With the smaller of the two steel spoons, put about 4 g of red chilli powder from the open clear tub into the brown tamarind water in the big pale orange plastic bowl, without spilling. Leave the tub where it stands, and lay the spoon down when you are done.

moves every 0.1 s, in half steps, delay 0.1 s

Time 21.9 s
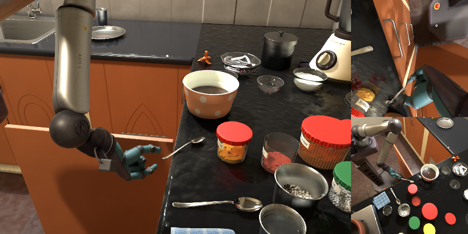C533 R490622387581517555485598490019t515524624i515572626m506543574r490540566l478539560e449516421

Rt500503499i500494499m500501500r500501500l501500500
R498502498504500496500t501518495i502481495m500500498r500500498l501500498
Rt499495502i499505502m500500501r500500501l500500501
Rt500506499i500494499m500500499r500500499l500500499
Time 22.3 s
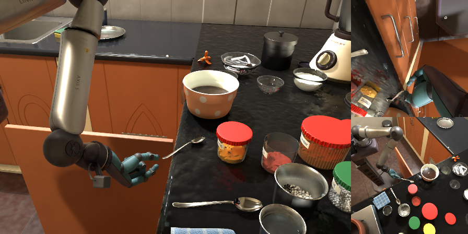C533 R490624386582507556494600496001t516535622i517558623m506544573r490540565l479539558e453527419

R502500500t499489503i498512503m500500502r500500501l500500501
R513500509m500500501
R527500520
R536498528
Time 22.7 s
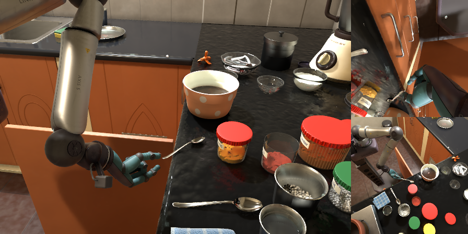C533 R491624387582507556494600496014t515527624i515568625m506544574r490540566l479539559e453527419

R536498526
R525500516t500499500
hold
R502498502
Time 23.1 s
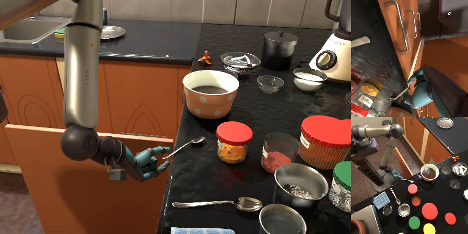C533 R497624391582507556494600496017t515525625i515569626m506544574r490540566l479539559e451524420

hold
hold
Rt500506500i500494500
hold
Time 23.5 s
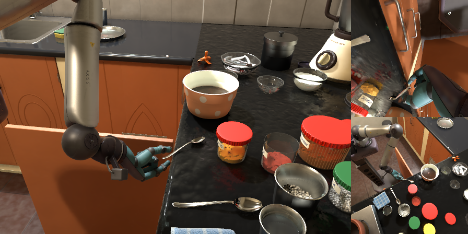C533 R497624392582507556494600496017t515524625i515569626m506544574r490540566l479539559e451524421

Rt500506500i500494500
Rt500505500i501493500
Rt500505500i501494500
Rt500505500i501493500
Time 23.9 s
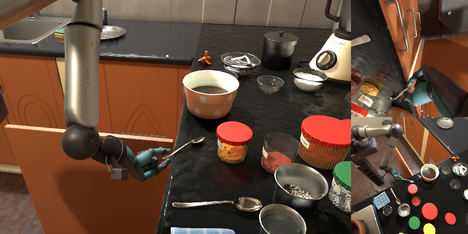C533 R497624392582507556494600496005t515532625i516561626m506544574r490540566l479539559e451524421

Rt500505500i501493500
Rt500505500i501493500
Rt500505500i501494499
Rt500506500
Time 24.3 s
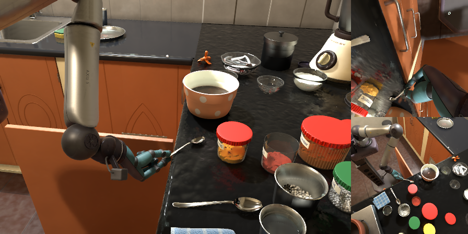C533 R497624392582507556494600496000t515537625i516555627m506544574r490540566l479539559e451524421

Rt500504498i500495498
Rt501508496i501491497m500500498r500500498l500500498
Rt502512495i502488496m500500497r500500497l501500497
Rt502514495m500500497
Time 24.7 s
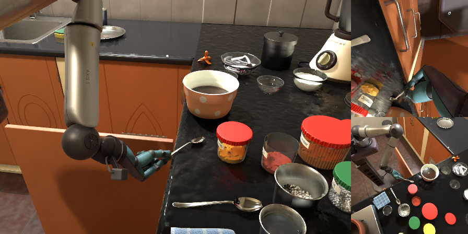C533 R497624392582507556494600496000t515537625i517550625m506544573r490540565l479539558e451524421

Ri502491497m500500497r500500497l501501497
Rt501513496m500500497r500500497
hold
R500488498t502513496m500500497r500500497l500500498
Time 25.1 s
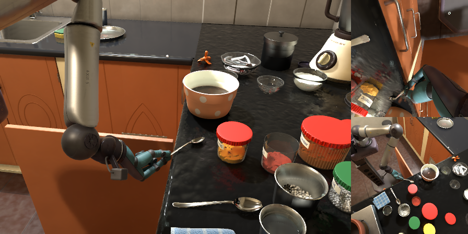C533 R497624392582507556494600496000t515538624i518550625m506544570r490540561l479540555e451524421

R500478498e498476496
R500468498m500500497r500501497l500500498
R500462498
R500442498m500500497l500501498
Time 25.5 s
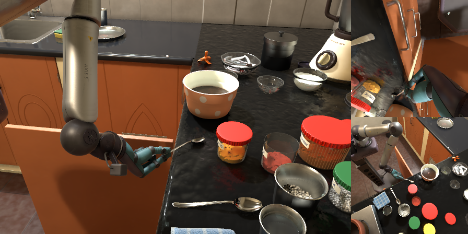C533 R497621392582507556494600496000t515538624i518550625m506544567r490540559l479540553e451520420

R498426500r499501498
R498438498
R498466498m500501499r500501499l500501499
hold
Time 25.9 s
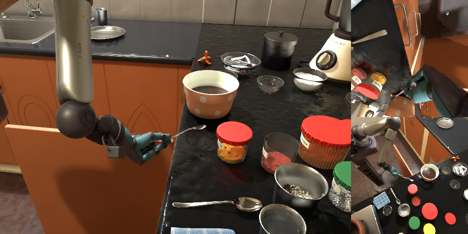C533 R497610392582507556494600496000t515538624i518550625m506544564r490542556l478541551e446510421

hold
hold
R511460489496496506500e489450483
R527422478493494512500t503513495r499501500e472404470
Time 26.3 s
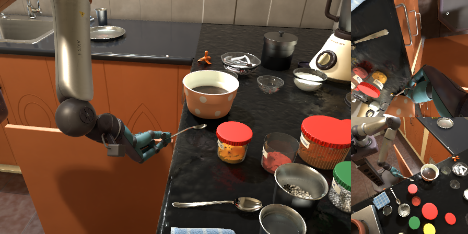C533 R497609392582507556494600496000t515538624i518550625m506545563r490542556l478542551e446509421

R540394467489492519500
R544392465485492521500
R554396465482492525500
R564402464480492527500
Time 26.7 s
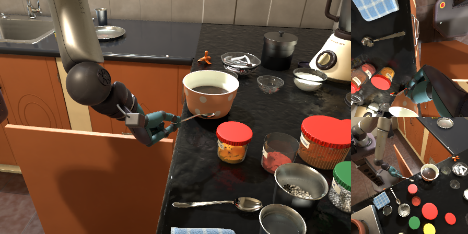C533 R504592387578521559483598489000t515538624i518550625m506545563r490543556l478542551e440491414

R574412461478492531500
R582422459476492534500e501492490
R588432460474494534500
R588442462474494534500
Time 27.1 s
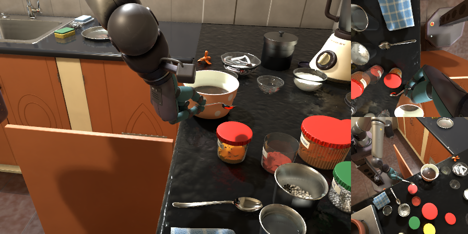C533 R515579381570539559468592477000t515538624i518550625m506545563r490543556l478542551e435481409

R588450468474496534500t503513496
R586456468474496534500
R583464475472496532500
R577472481470496530500
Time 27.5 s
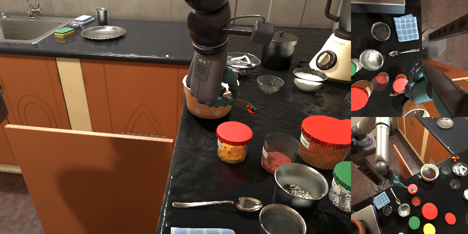C533 R533570374556565552449576460000t515538624i518550625m506545563r490543556l478542551e444489408

R567482490468496526500
R560490498465496522500
R553496509465496518500
R547498515463498516500
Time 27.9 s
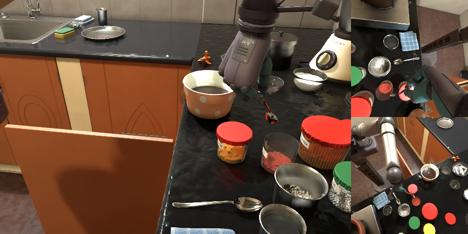C533 R544568372542582538439557445000t515538624i518550625m506545563r490543556l478542551e455501404

R541504521461500515500
R534508526463500512500
R519508521474500508500t504513496
R509502509
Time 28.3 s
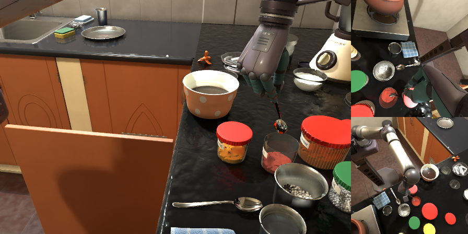C533 R551569375533593517434536434000t515538624i518550625m506545563r490543556l478542551e462513400

hold
hold
hold
R498528506494500502500
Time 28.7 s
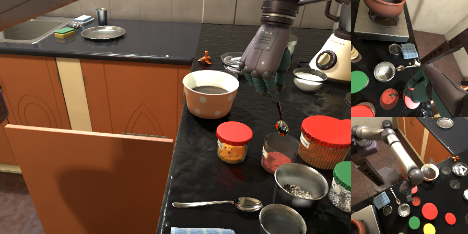C533 R552569376533593515434534433000t516538625i518550625m506545563r490543556l478542551e464516399

R501556514488502507500
R501574514489504509500
R503572510492502506500
R500564504496502504500
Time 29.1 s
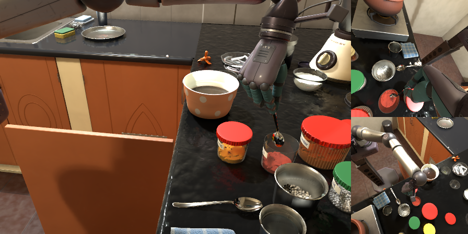C533 R553579378529595509432527432000t516538625i518550625m506545563r490543556l478542551e466522398

R498556500
R498548498
R498540498
R496532496506500494500
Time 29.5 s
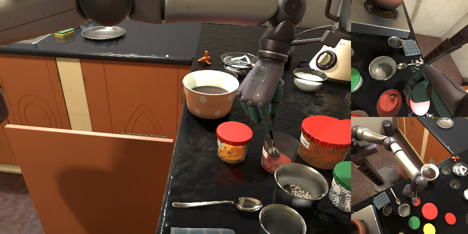C533 R553589378528596507431525432000t516538625i518550625m506545563r490543556l478542551e467528396

R494526492513500489500
R493520488523500485500
R493518484529502480500
R495520484533504480500
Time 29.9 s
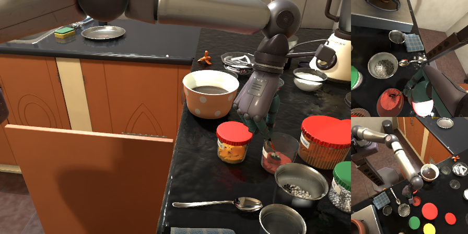C533 R553594377534593516433536435000t516538625i518550625m506545563r490543556l478542551e465527401

R497522486535506480500
R499524488537506480500
R499524488537506480500
R495516482537506482500
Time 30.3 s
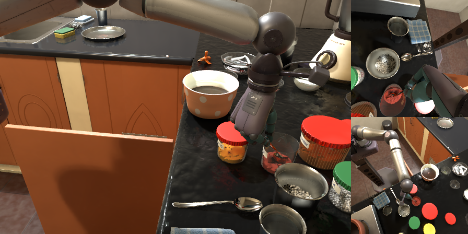C533 R553598376546582534437557447000t516538625i518550625m506545563r490543556l478542551e463521403

R491510479539506483500
R486504475539506483500
R485502477537506484500i500492497
R483502479535506482500
